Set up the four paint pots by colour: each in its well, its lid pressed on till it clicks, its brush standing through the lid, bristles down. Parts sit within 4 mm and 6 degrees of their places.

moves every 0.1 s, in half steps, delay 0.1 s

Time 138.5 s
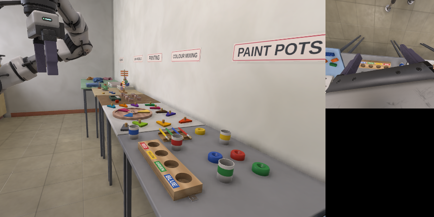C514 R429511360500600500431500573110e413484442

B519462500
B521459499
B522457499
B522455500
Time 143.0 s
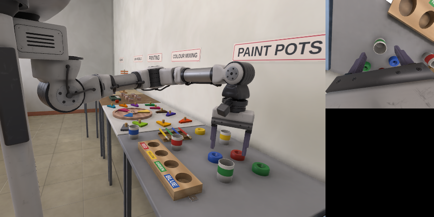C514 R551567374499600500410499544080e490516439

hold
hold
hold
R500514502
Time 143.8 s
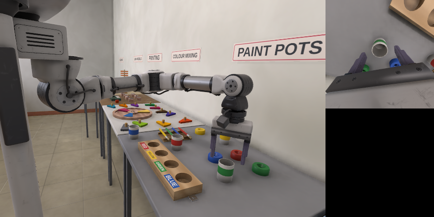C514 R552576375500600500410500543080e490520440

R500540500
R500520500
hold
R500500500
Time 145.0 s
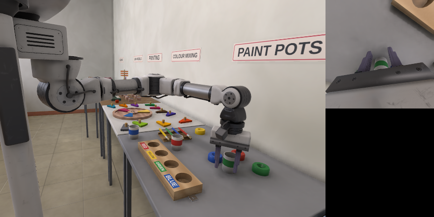C514 R552582375500600500410500543045e490523440

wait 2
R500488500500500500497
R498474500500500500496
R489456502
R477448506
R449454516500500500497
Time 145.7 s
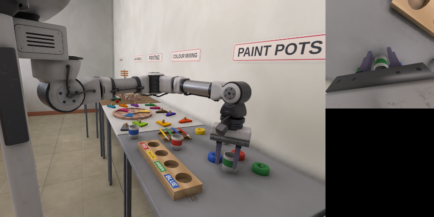C514 R551576375500600500410500543041e488519441

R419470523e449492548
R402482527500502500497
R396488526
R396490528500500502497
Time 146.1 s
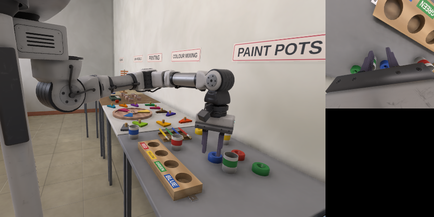C514 R538570379500600500410500543035e480518448

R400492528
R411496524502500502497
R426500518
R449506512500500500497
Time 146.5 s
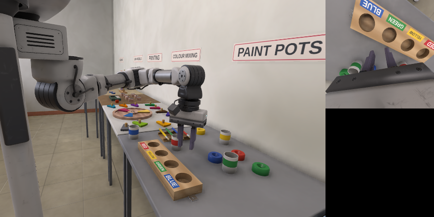C514 R516568384500600500410500543029e465516459

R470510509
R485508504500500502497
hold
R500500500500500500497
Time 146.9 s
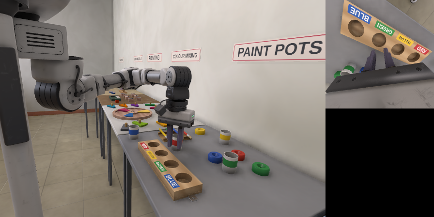C514 R510569386500600500410500543023e461517461

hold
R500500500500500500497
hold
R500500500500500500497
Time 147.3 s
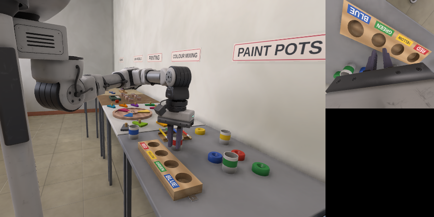C514 R510569386500600500410500543017e461517461

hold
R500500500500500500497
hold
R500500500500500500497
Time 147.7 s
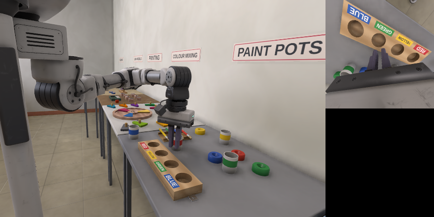C514 R510569386500600500410500543011e461517461

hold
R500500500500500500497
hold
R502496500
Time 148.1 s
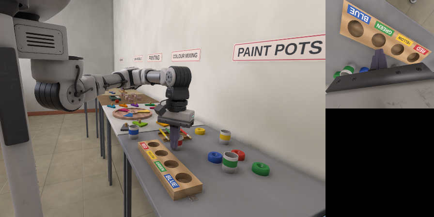C514 R510569386500600500410500543000e461517461

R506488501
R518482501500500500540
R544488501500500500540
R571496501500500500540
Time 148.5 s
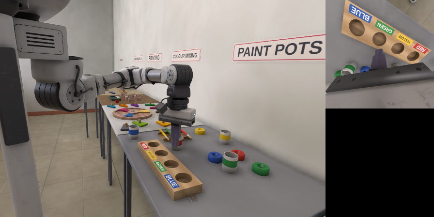C514 R513567386500600500410500543000e463516460

R593500503500500500540
R603500505500500500540
R609500504500500500540
R611500504500500498540
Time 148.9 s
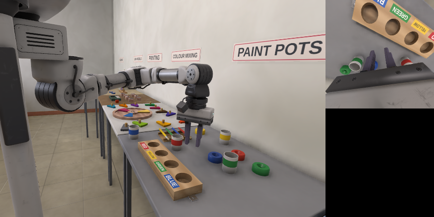C514 R531567387499600500410499543041e474516453

R611502504500500498532
R605504505
R591506503
R572508504
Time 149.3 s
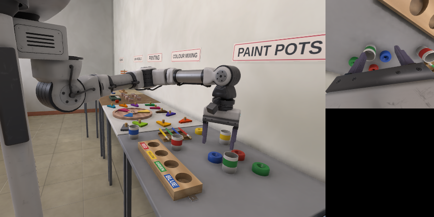C514 R552567388499600500410499543080e485516444

R546514502
R526514502
R510510500
hold
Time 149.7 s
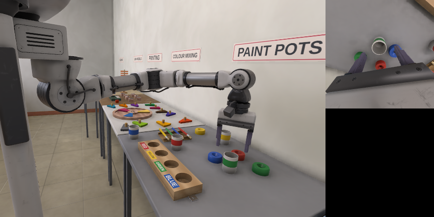C514 R561570388499600500410499543080e488517441

R500500500
hold
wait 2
R498512500
R498524500
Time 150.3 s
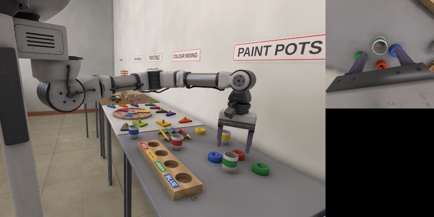C514 R561570388500600500410500543080e488517441

R498542502e499530504
R498548502
R500546500
R500532498
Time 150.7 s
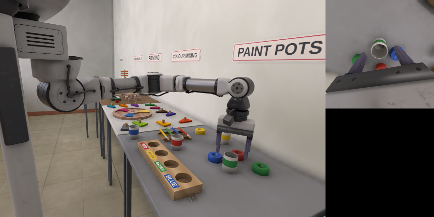C514 R561578388500600500410500543080e488523442

R500518500
hold
hold
R500498498500500500465
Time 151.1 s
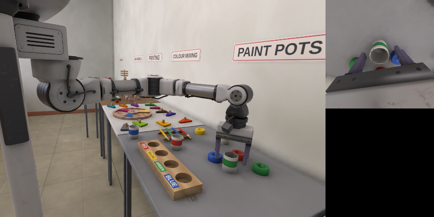C514 R561581388500600500410500543080e488524442

hold
hold
hold
hold
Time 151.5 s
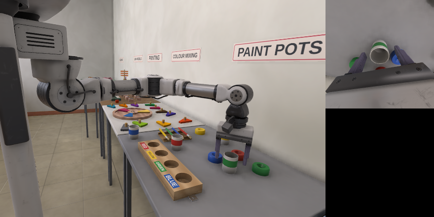C514 R561581388500600500410500543077e488524441

hold
hold
hold
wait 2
R500486500500500500497
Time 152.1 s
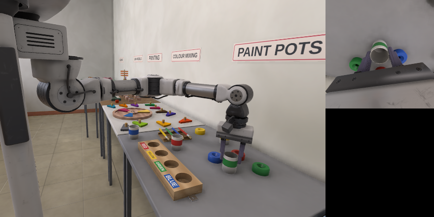C514 R561581388500600500410500543046e488524441

R498472502500500500496
R484452501500500500508
R462446500
R430454497
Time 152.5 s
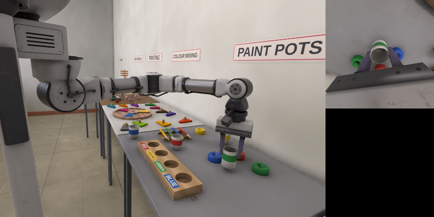C514 R557573388500600500410500543046e486520443

R401474496
R385486495
R381490495
R381490495
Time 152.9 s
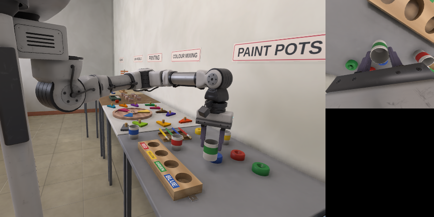C514 R536569387501600500410500543046e475517453

R385492495
R395496497
R411500498
R436506498
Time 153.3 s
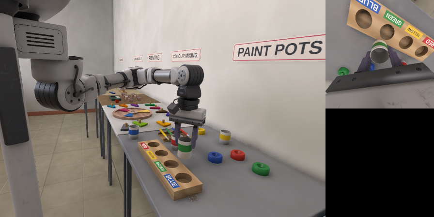C514 R516568386500600500410500543046e464516460

R462510498
R482510497
hold
hold
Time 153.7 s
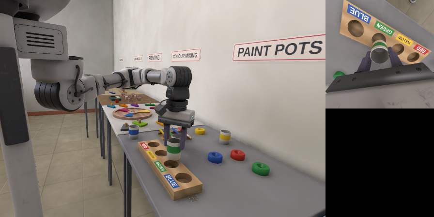C514 R510569386500600500410500543046e461517461

hold
R495506491500502500500
R490514484
R491520482
R494522487
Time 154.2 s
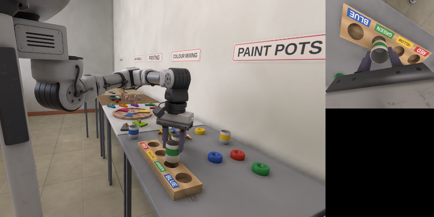C514 R509572384500600500410500544046e462518460

R495524491e506522499
R497528495e504522499
R500530500
R502528500
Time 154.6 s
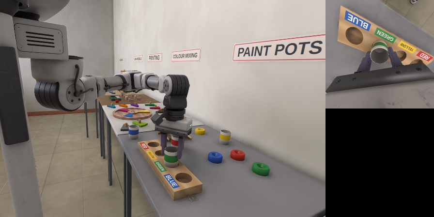C514 R508576382500600500410500544046e463521460

R500516500
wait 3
R500500500500500500530
hold
hold
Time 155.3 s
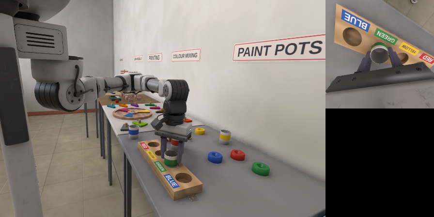C514 R509579382500600500410500544046e463522460

hold
hold
hold
hold
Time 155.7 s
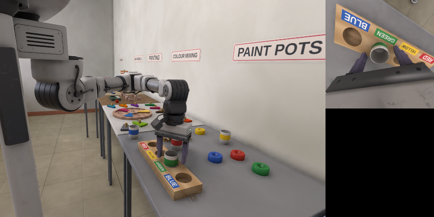C514 R509579382500600500410500544076e463522460

hold
R505490505
R512480512500502500504
R533480532
R553486549500504500500
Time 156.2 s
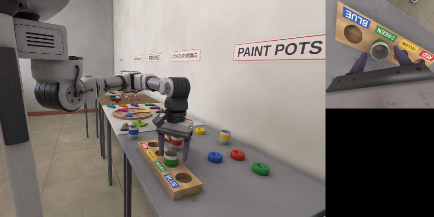C514 R511576385500600500411500545077e462521461

R572490567500506500500
R583488576500506500500
R588488581500506498500
R588488581500506498500
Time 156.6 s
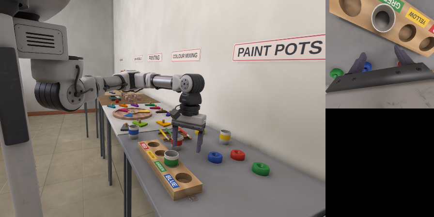C514 R527574400500600500412500548080e461520461

R586488581500506498500
R588488581502506500500
R588488581502506500500
R588488581500506498500
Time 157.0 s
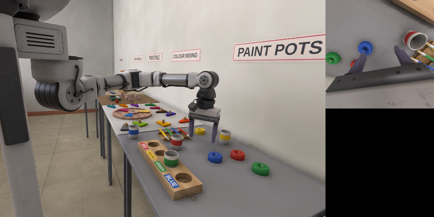C514 R544572416499600500415499552080e466519459

R588488581500506498500
R588488581500506498500
R588488579502508498500
R587490577502506498500
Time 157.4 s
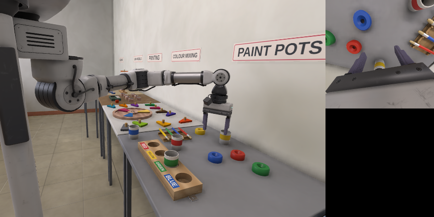C514 R561569433500600499417500556080e474518453

R580492570502506498500
R569496562500504498500
R549504545500504498500
R530510527
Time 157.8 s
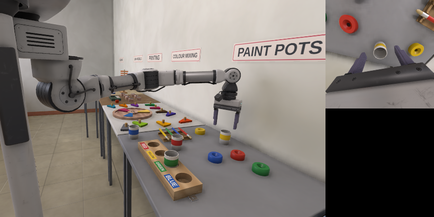C514 R575569445500600499419500558080e485518444

R514510510
hold
hold
hold
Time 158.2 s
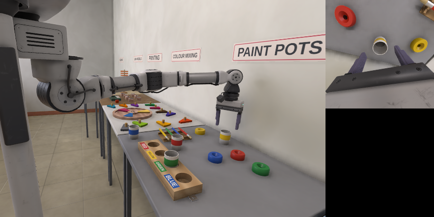C514 R577570446500600500419500559080e487518443

R500512500
R500524502
R500542502
R500550502
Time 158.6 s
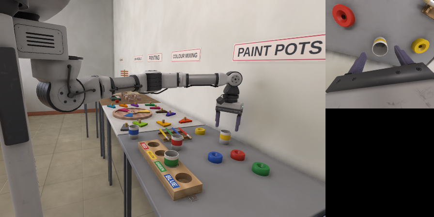C514 R577574447500600500419500559080e486520443

R500548500
R500534500
R500518498
hold
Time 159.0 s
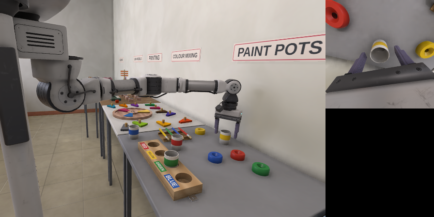C514 R576581447500600500419500559080e486524444

hold
R500498500500500500465
hold
hold
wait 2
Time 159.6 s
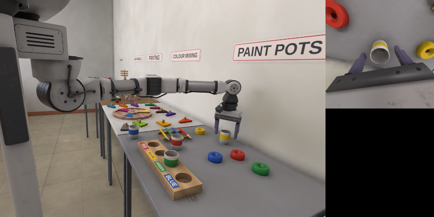C514 R577581447500600500419500559068e486524444

hold
hold
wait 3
R500488500
R498470500
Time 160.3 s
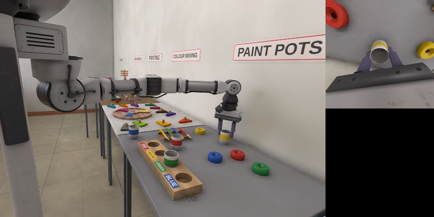C514 R577581447500600500419500559047e486524444

R496446497500498500500
R489430494500496500500
R465428480500494500500e467470527
R437438465500494502500e446474544
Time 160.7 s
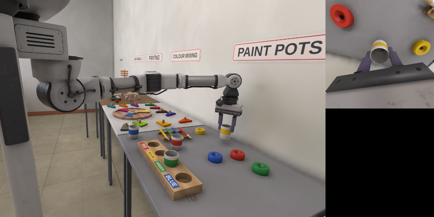C514 R575570446501600500418500557047e484518446

R412458453500494502500e426484557
R404478446500494502500e424490554
R398492443500494500500e421496552
R398494443500494500500e428498543
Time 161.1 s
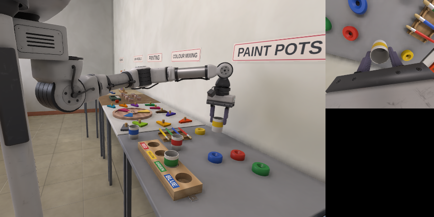C514 R558563436500600500416500554047e469515456

R396494442500494502500e431504537
R398494443498494502500e436498530
R398496443498494502500e441498525
R396496442500494502500
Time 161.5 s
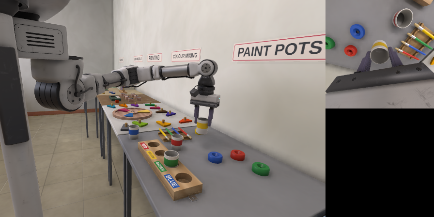C514 R538561425501600501414500550047e455515463

R396496442500494502500
R398496443498494502500
R398500443498494502500
R402508445500494502500
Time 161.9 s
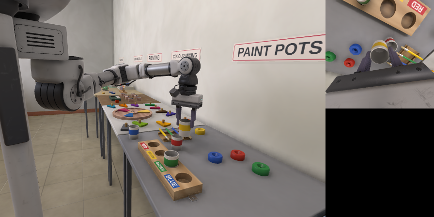C514 R518560413501600500412500547047e445514466

R416526454500494502500
R439540466
R465544478
R485536491
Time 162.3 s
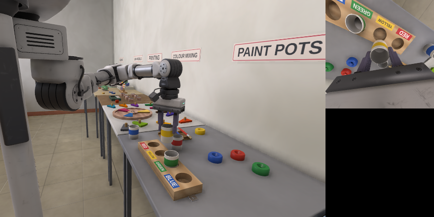C514 R503566405500600501410500544047e439516468

R498520498
hold
hold
hold
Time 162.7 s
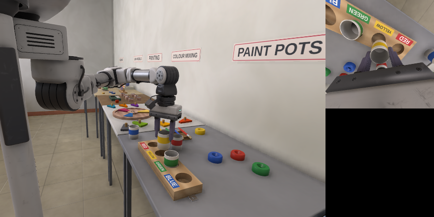C514 R502570405500600500410500544047e439517468

R495506491
R491514482
R491520480
R494522487
R497526493
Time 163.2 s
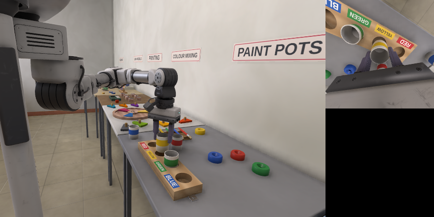C514 R501572402500600501410500544047e440519468

R499528496
R500528500
R500526500
R500518500
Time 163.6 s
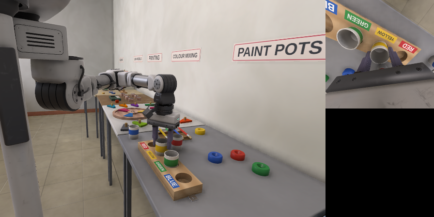C514 R500578401500600500410500544047e441521468

hold
R500500500
hold
hold
R500500500500500500529
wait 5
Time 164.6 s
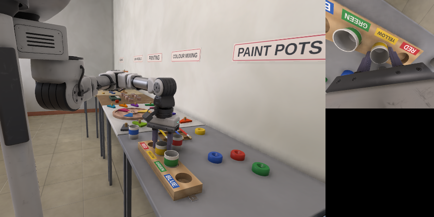C514 R500579401500600500410500544047e441522468

hold
hold
hold
hold
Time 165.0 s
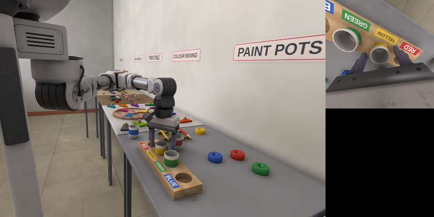C514 R500579401500600500410500544076e441522468

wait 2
R501490504
R506478511500500500504
R519472532
R534472552e485500504
R545472572e483500503
